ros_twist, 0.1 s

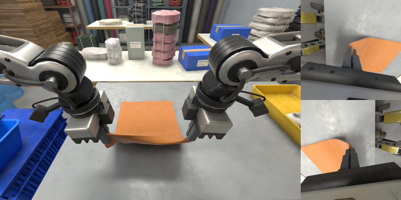R 326 -109 885, 5 9 -99, -100 0 -5, 3. L 325 119 872, 6 -10 -99, 100 1 6, 3. Base. Head 0 40. Camera 125 0 1175, 76 0 -65, 0 -100 0

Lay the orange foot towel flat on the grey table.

right_twist: {linear: {x: 0.062, y: -0.006, z: -0.019}, angular: {x: 0.03, y: 0.16, z: 0.01}}
right_gripper: {position: 0.000}
left_twist: {linear: {x: 0.055, y: -0.004, z: -0.012}, angular: {x: 0.00, y: 0.15, z: 0.09}}
left_gripper: {position: 0.000}
cmd_vel: {linear: {x: 0.000, y: 0.000}, angular: {z: 0.00}}
head: {pan: 0.00, tilt: 0.00}
